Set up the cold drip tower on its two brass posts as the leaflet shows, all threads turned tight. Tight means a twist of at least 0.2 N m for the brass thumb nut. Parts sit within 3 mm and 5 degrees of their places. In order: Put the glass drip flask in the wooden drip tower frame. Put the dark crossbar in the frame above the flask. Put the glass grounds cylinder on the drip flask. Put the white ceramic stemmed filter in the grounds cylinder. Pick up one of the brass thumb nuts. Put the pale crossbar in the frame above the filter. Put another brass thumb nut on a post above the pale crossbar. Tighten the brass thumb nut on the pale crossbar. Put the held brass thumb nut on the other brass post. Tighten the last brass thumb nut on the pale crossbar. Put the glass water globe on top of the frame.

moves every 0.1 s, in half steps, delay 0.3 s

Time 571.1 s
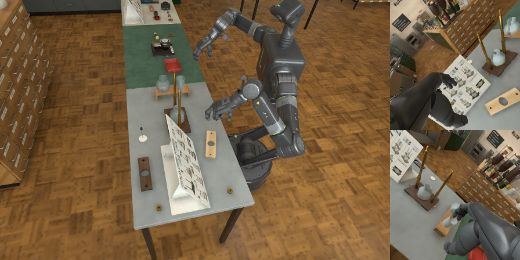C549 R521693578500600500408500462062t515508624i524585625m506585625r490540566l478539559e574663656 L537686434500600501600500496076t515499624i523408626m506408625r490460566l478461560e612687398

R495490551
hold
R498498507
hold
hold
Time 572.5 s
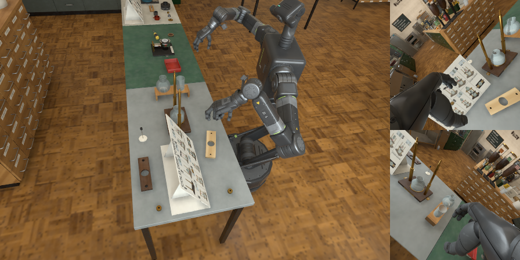C549 R521690592500600500408500462062t515508624i524585625m506585625r490540566l478539559e587664663 L538686434500600500600500496076t515499624i523408626m506408625r490460566l478461560e612687398

B495506496
B490511492
B486515489
B482519485
B479523483
B475528480
B472532477
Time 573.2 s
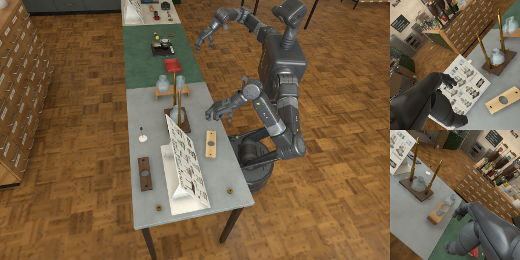C549 R527691589500600500407500464062t515508624i524585625m506585625r490540566l478539559e596664658 L539686431500600500600500493076t515499624i523408626m506408625r490460566l478461560e613687393

B469535474
B466539471
B463543468
B460545466
B457548464
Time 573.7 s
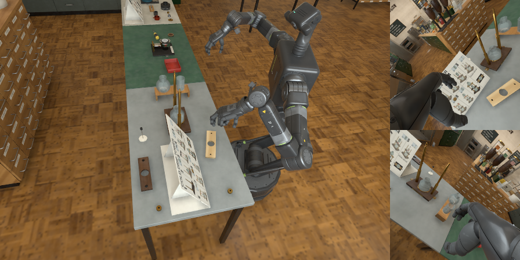C549 R544691581500600500404500471062t515508624i524585625m506585625r490540566l478539559e621664643 L544686422500600500599500485076t515499624i523408626m506408625r490460566l478461560e615687376

R502498499 B456551463
B453554461
B452556459
B451557458
B450558457
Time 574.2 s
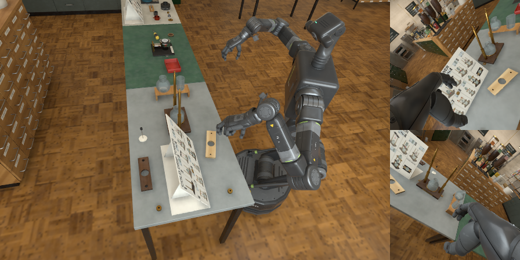C549 R570691565500600499401500484062t515508624i524585625m506585625r490540566l478539559e655664615 L551686407500600500596500473076t515499624i523408626m506408625r490460566l478461560e614687352

B449559457
B449560457
B448561456
B448560456
B449559457
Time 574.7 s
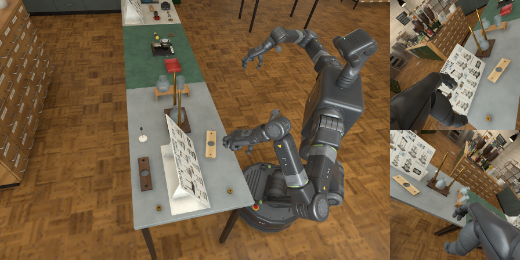C549 R599690541500600500400500499062t515508624i524585625m506585625r490540566l478539559e691664578 L556686388500600500591500459076t515499624i523408626m506408625r490460566l478461560e610687324

B450558457
B451557458
B452555459
B453553461
B457550464
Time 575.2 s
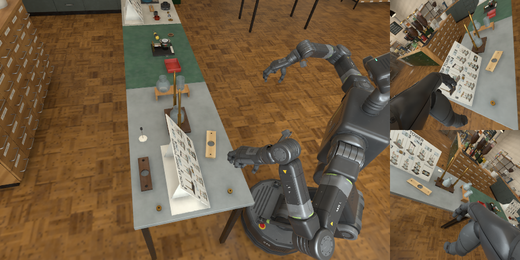C549 R624690512500600500401500514062t515508624i524585625m506585625r490540566l478539559e720664535 L558686368500600500584500445076t515499624i523408626m506408625r490460566l478461560e602687297

B458549464
L498500504 B460546466
B463542469
B466539472
B469534474
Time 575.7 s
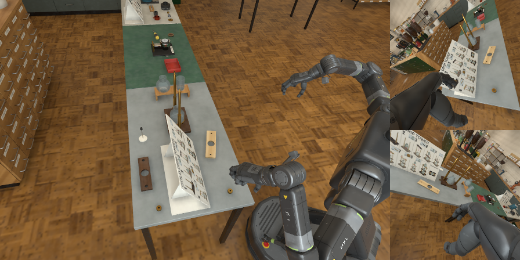C549 R642690485500600500404500527062t515508624i524585625m506585625r490540566l478539559e740664495 L557686350500600500576500435076t515499624i523408626m506408625r490460566l478461560e592687274

B472531477
B476527480
B479523483
B483519486
B487514489
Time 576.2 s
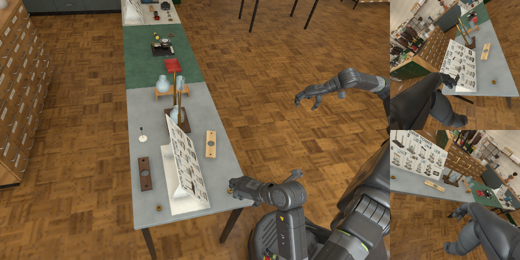C549 R652690464500600500407500536062t515508624i524585625m506585625r490540566l478539559e751664467 L555686338500600500569500428076t515499624i523408626m506408625r490460566l478461560e583687260

B491510492
B495505496
hold
B500502499
B499505497
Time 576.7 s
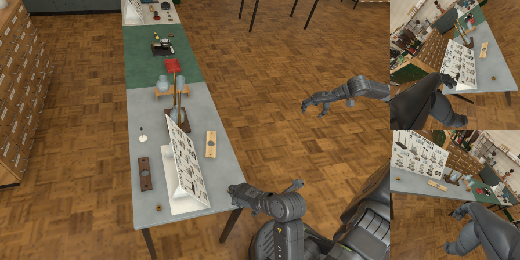C549 R656690454500600500408500540062t515508624i524585625m506585625r490540566l478539559e754664455 L554686332500600500566500425076t515499624i523408626m506408625r490460566l478461560e579687254

B498509495
B498513493
B498516491
B497519489
B496521488
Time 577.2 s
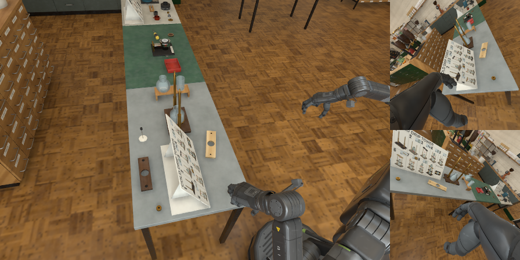C549 R656691452500600500409500541062t515508624i524585625m506585625r490540566l478539559e753664452 L552686332500600500565500424076t515499624i523408626m506408625r490460566l478461560e576687253

B496525486
B495527484
B495531482
B494533481
B494536479
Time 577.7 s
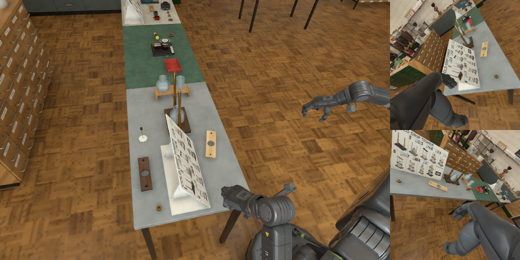C549 R654690446500600500411500545062t515508624i524585625m506585625r490540566l478539559e751664439 L545686330500600500562500421076t515499624i523408626m506408625r490460566l478461560e565687249

B494539477
B494542476
B493544475
B492546473
B492550471
